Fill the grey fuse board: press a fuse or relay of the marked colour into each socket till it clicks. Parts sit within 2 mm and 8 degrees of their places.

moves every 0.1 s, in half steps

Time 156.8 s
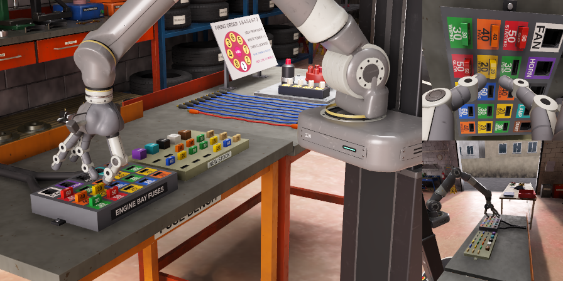C516 R434621603495600503416494554018t500478676i530614665m500520678r470618663e515493590

R541482568i500511491r500509493
R552494583500500502500i500508493r500504496
R555500589i500505496r500504496
R555500589i500503498
R555500589r500505496
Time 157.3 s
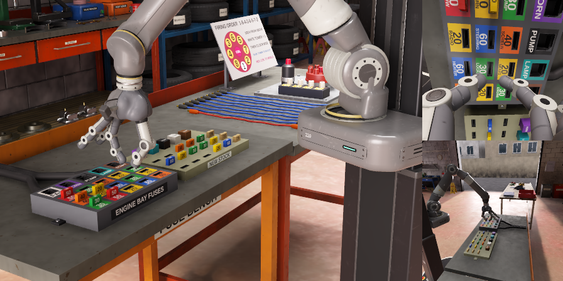C516 R449620627493600503416493554019t500478676i530625657m500520678r470621660e523485601

R555500589502500500500
R555500589r500504496
R553500589r500501499
R555500589
R555500589
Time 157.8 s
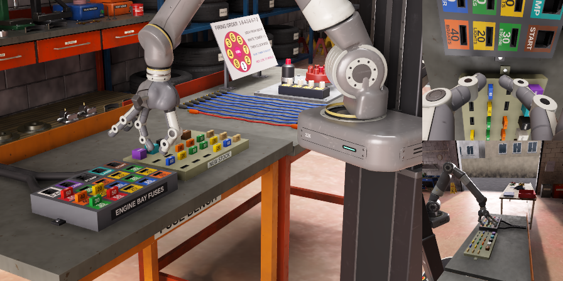C516 R464620652493600504416492554019t500478676i530625657m500520678r470625656e529481612

R555500589502500502500
R554500587
R554500587
R552502587
R550512583
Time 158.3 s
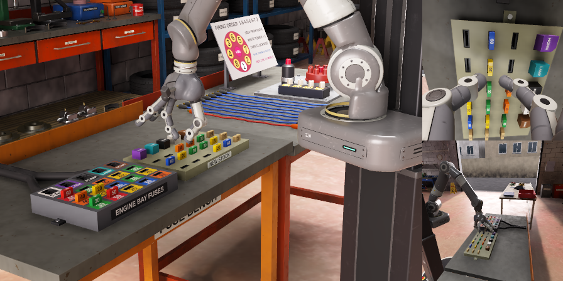C516 R479620676492600505416491554019t500478676i530625657m500520678r470625656e533480623

R544524574
R528538546
R513544520502500502500
R505536505
R502520500
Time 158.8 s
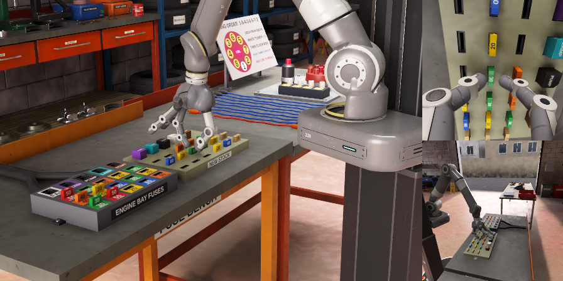C516 R485630685492600505416490554019t500478676i530625657m500520678r470625657e530484633

R500508498
hold
hold
hold
R500500500t500504500m500495500
R500502500t500505500m500494500
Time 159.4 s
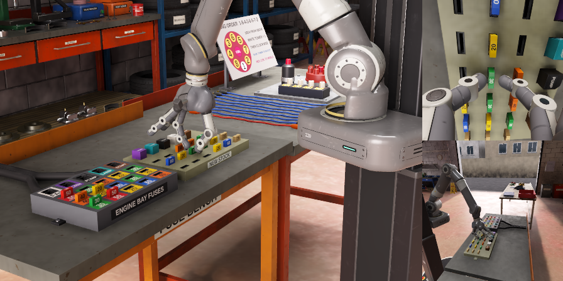C516 R485630685492600505416490554016t500479676i530625657m500518678r470625657e529484633

Rt500505500
Rt500505500m500494500
Rt500505500m500494500
Rt500505500m500494500
Rt500503498i500499501m500494497r500498502
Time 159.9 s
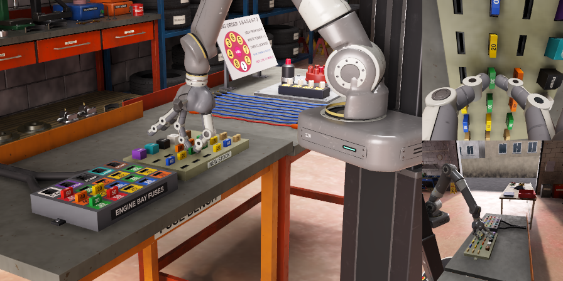C516 R485631685492600505416490554006t500484677i530625657m500513680r470625657e529485633

Rt500507496i500496504m500487493r500494505
Rt500511494i500492507m500482490r500493506
R500498500t500511495i500491508m500483492r500493506
R500486500t500512496i500492507r500492506
R500470500t500511496i500491506r500492506
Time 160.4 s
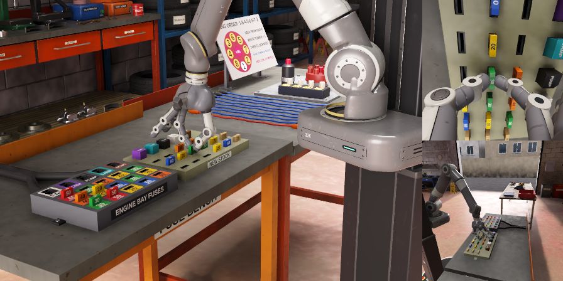C516 R484629685492600505416490554004t500485675i530615665m500511678r470615665e530484632

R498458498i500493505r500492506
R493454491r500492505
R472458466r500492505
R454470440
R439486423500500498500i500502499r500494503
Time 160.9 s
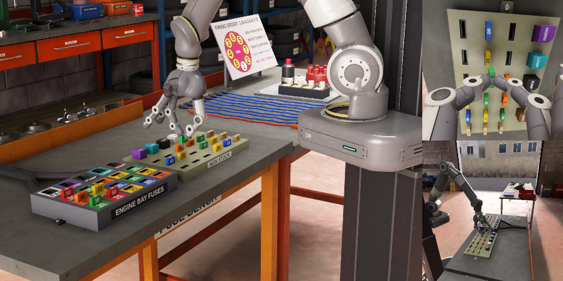C516 R477618675492599506416490554003t500485675i530606671m500511677r470605672e534480624

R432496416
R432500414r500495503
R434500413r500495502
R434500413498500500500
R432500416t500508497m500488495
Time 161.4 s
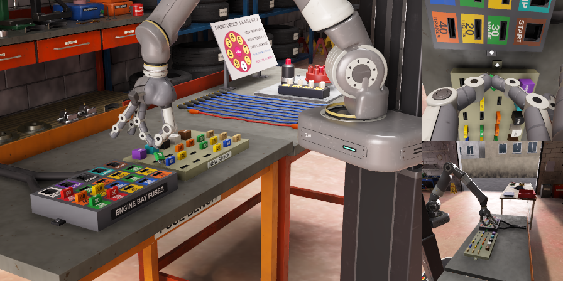C516 R458618651493600505416491554000t500488674i530608670m500506676r470597675e528482613

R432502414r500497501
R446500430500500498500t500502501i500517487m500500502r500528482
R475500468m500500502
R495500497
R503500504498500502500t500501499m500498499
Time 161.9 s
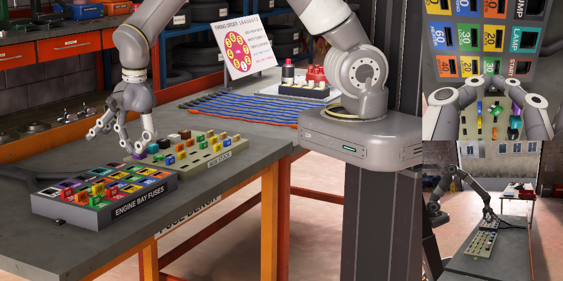C516 R449618640494600505416492554000t500488676i530622660m500508678r470623659e522485606

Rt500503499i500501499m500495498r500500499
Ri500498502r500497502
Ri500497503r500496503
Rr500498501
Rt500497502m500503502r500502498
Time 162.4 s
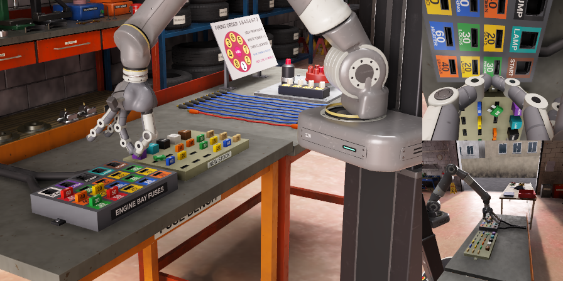C516 R449618640493600505416492554000t500488676i530618663m500507678r470614666e523485607

Rt500479507i500502498m500522506r500503498
Rt500450509i500505496m500550508
Rt500435503i500508493m500572501r500513489
Rt500438495i500508493m500556497r500510492
Rt500462493i500505496m500538493r500508493
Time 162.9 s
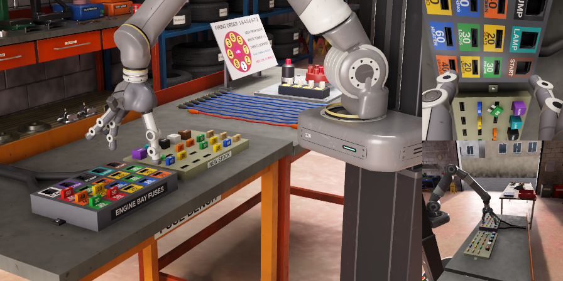C516 R449618640493600505416492554129t500424682i530623658m500576683r470623659e523485607

Rt500476492m500519494
Rt500487494
Rt500494497m500503498
R500500500500510500500t500506498m500492499
R503500504500524498500t500510499m500489499
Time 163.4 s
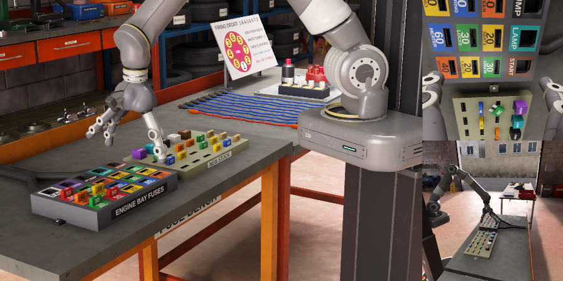C516 R449618640493600505420492559148t500413677i530624657m500584679r470625657e523485606

R503500508500532498500t500510499m500490499
R504500514498534500500t500509499m500490499
R507500517498534500500t500508500m500488500
R510500523500534498500t500507500m500488500
R510502523500534498500t500507499m500488500
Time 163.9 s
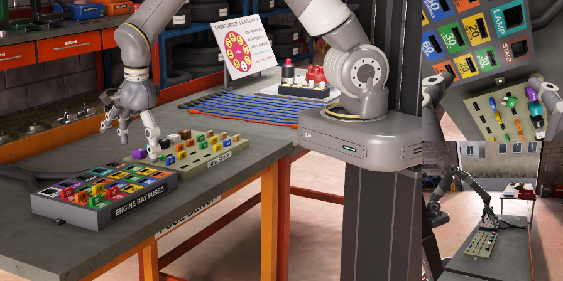C516 R451618645496600506443493582118t500426676i530624657m500567678r470625657e521487604

R510502523498534500500t500507499m500488500
R510500525498532500500t500507499m500488500
R510500525500532498500t500508500m500488500
R510502523500534498500t500509500m500488499
R510502523498534500500t500509500m500488494
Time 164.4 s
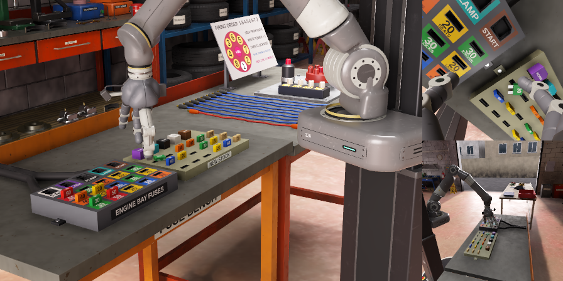C516 R454619651499600505473495596090t500436676i530624657m500549677r470625657e519488604

R510500525498532500500t500510500m500488489
R510500525500532500500t500510500m500487484
R510500523500534500500t500510500m500489487
R510500523498534500500t500510499m500496492
R510500525498532500500t500512492m500497497
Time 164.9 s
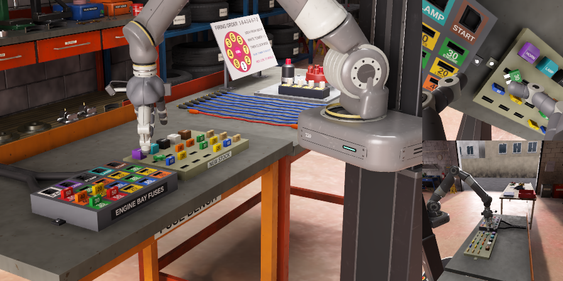C516 R457619658500600504506496600060t500449675i530624657m500533660r470625657e517490605

R510502525500532500500t500512488m500499500
R510502523500534500500t500513483
R510500523498534500500t500510491m500498500
R510500525498532500500t500509499i500497502m500488495r500498502
R510502525498532500500t500496504i500500499m500501500r500499500
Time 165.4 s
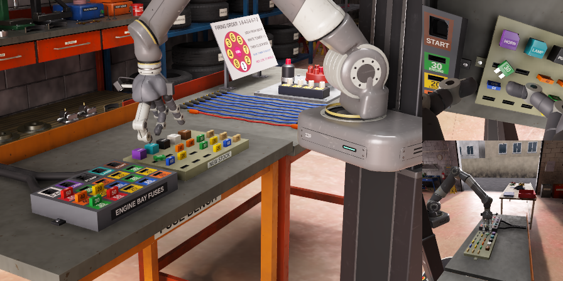C516 R459619665501600502537498593037t500466661i530623659m500526658r470624657e514492605

R510502525500534500500t500499498i500501499m500502501
R510504523500534500500t500499495r500501499
R509508521498532500500t500502497i500501500m500499500r500503497
R509514519498532500500t500508498i500495505m500485494r500501499
R507516517500534502500t500501499i500499500m500501500r500504497
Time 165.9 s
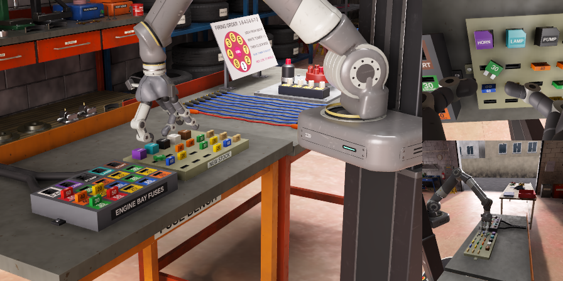C516 R462622671501600501566499576033t500468659i530623658m500524657r470620661e511495606

R504516510500534502500t500502499m500503501r500505496
R502514502500532500500t500498499m500509503r500505496
R500510500500532500500t500498500i500505496r500502498
R500506500500524502500i500505496
hold
